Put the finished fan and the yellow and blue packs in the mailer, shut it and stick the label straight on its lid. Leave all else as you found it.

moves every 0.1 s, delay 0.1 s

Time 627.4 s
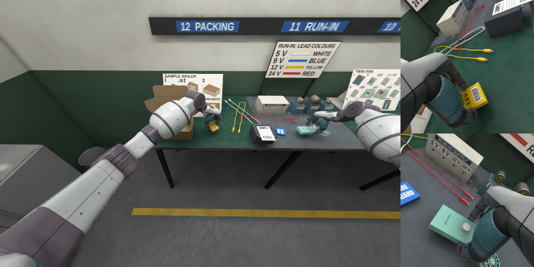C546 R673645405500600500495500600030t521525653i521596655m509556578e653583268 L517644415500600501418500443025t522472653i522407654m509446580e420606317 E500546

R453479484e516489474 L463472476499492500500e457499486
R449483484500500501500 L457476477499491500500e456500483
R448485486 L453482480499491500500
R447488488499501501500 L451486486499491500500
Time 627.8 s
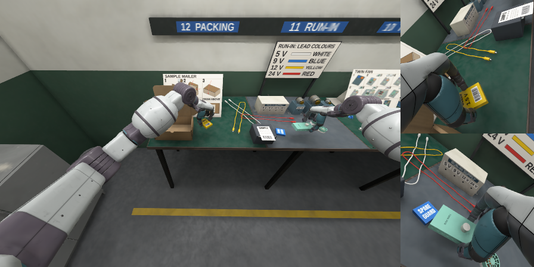C546 R656636400501600501495499600030t521525653i521596655m509556578e658579260 L503632406500600501425500434026t521472653i522407654m509444578e406606312 E500546

R446490493 L448489492499491500500
R445494497 L446493497499491500500
R444497501 L445496500499491500500
R445499504 L446496501499491500500
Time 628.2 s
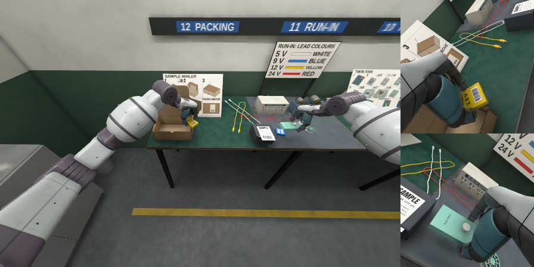C546 R630631396500600500496500600030t521525653i521596655m509556578e658580259 L478627402500600501436501423026t521472653i522407654m509444578e385605301 E500546

R445500505e488512517 L446495501499491500500
R445500505e486512519 L446496500499491501500
R445499505500501501500e484514521 L446496500500491501500
R445500505e482516522 L446496500500491500500
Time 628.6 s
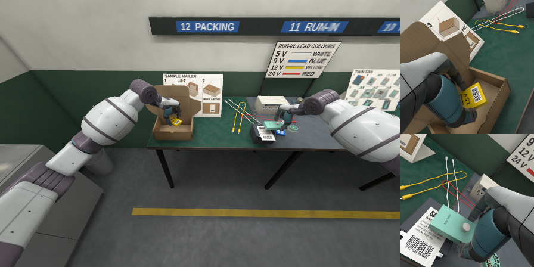C546 R606631398500600500496500600030t521525653i521596655m509556578e652586267 L455625402500600500447500415026t521472653i522407654m509444578e372602292 E500546

R445501505e480517524 L446496500500491500500
R445499506e478516525 L446494501500491501500
R445500505e476515526 L446495501500491501500
R445500505e474515526 L446496501500491500500
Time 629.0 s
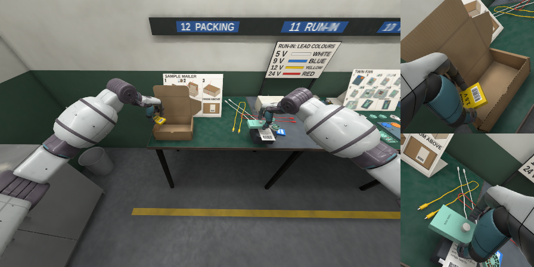C546 R585631400499600500497500600030t521525653i521596655m509556578e645592275 L434623402500600500458500409026t521472653i522407654m509444578e364599286 E500546

R445499505e472514527 L446496501500491500500
R445500505500501499500e470513527 L446495500500491500500
R445500505e469512527 L447495500500491501500
R444500505 L450496500500492501500
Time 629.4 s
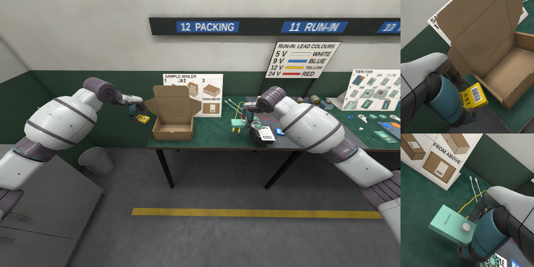C546 R561631402500600500498500600030t521525653i521596655m509556578e633598286 L410621403500600500470500404026t521472653i522407654m509444578e355594278 E500546

R445500505 L458496501500493500500
R446499505 L469497501500494500500
R446500505e464507525 L482499500
R445500505500501500500e463505524 L492500499
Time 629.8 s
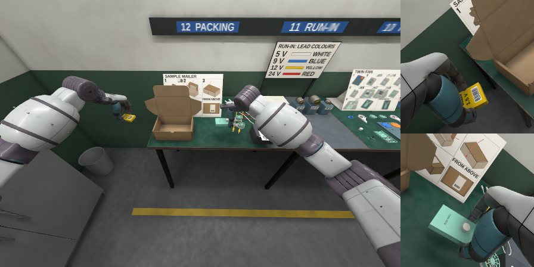C546 R534631404500600500498500600030t521525653i521596655m509556578e614604300 L391620403500600500481500402026t521472653i522407654m509444578e350590272 E500546

R445499505e460505523
R445499504t500516497e459504522 L500500500
R445499505e458503521
R445500505e457502519
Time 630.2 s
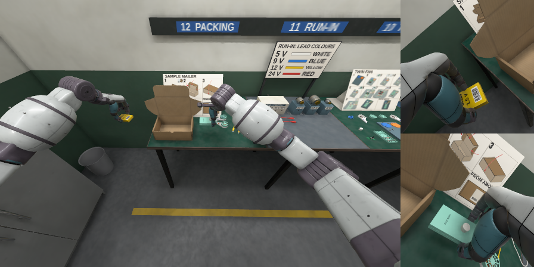C546 R513631406500600499499501600030t521525653i521596655m509556578e600605308 L390620403500600500482500402026t521472653i522407654m509444578e349590272 E500546

R445500505e456500518
R445499504501501500500e456499517
R445499504e455498515 Le498497500
R446499505e454496513
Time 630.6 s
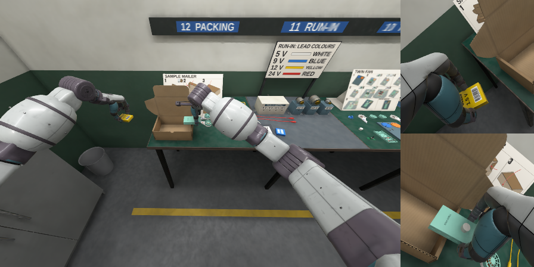C546 R489630408500600499500501600030t521525653i521596655m509556578e581605316 L390620403499600500481500402026t521472653i522407654m509444578e350590272 E500546

R447499505e454494512
R449500504e455494510
R456500504e461494507
R468499503e472494505
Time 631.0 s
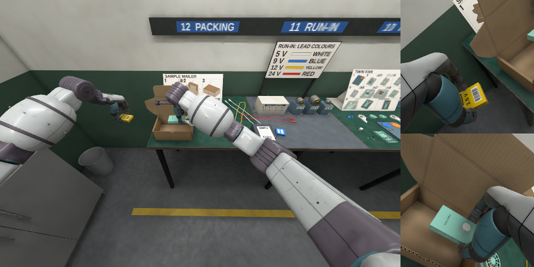C546 R463630410500600499500501600030t521525653i521596655m509556578e557602322 L390620403499600500481500402026t521472653i522407654m509444578e349589272 E500546

R482499501 Lt502485497
R493499500
hold
hold
